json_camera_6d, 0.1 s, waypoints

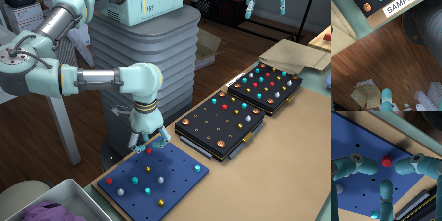R -54 104 802, 0 76 65, 69 -47 55, 25, tips 0 -20 133, 18 10 133, -18 10 133. L 352 -380 1006, -1 76 65, -70 46 -55, 142, tips 0 82 147, 71 -41 147, -71 -41 147. Base. Camera 661, 1 -76 -64
{"right": {"position": [-0.054, 0.104, 0.802], "rotation": [-0.725, -0.449, 0.522, 0.689, -0.467, 0.554], "gripper": 0.025, "thumb": [0.000, -0.020, 0.133], "index": [0.018, 0.010, 0.133], "middle": [-0.018, 0.010, 0.133]}, "left": {"position": [0.352, -0.380, 1.006], "rotation": [0.717, 0.454, -0.529, -0.697, 0.459, -0.551], "gripper": 0.142, "thumb": [0.000, 0.082, 0.147], "index": [0.071, -0.041, 0.147], "middle": [-0.071, -0.041, 0.147]}, "base": [0.000, 0.000, 0.000]}

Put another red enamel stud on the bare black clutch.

{"right": {"position": [-0.053, 0.119, 0.815], "rotation": [-0.718, -0.456, 0.527, 0.696, -0.463, 0.549], "gripper": 0.025, "thumb": [0.000, -0.020, 0.132], "index": [0.018, 0.010, 0.133], "middle": [-0.018, 0.010, 0.132]}, "left": {"position": [0.351, -0.380, 1.006], "rotation": [0.717, 0.453, -0.529, -0.697, 0.459, -0.551], "gripper": 0.142, "thumb": [0.000, 0.082, 0.147], "index": [0.071, -0.041, 0.147], "middle": [-0.071, -0.041, 0.147]}, "base": [0.000, 0.000, 0.001]}
